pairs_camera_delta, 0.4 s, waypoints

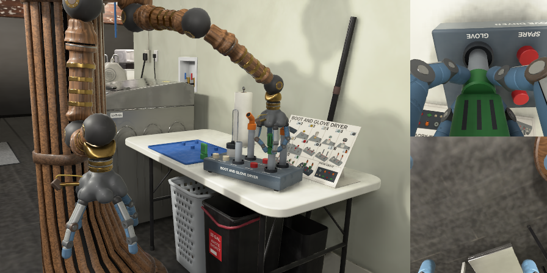R -267 259 973, -2 98 20, 58 -16 80, 195, tips 0 -110 179, 109 0 179, 0 109 179, -109 0 179. L 293 55 1615, 3 96 27, -100 3 -1, 34, tips 0 27 177, 27 0 177, 0 -26 176, -26 0 177. Base. Camera 547, 2 -98 -20

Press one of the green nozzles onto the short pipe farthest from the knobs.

R: position x=-1 y=-1 z=+0 | L: position x=-1 y=+3 z=+1 rotation rx=+0.1 ry=+0.0 rz=-0.1 grip=-12 thumb thumb_x=+0 thumb_y=+1 thumb_z=+0 index index_x=+1 index_y=+0 index_z=+0 middle middle_x=+0 middle_y=-1 middle_z=+0 ring ring_x=-1 ring_y=+0 ring_z=+0 | base forward=+0 left=+0 turn_left=+0.0
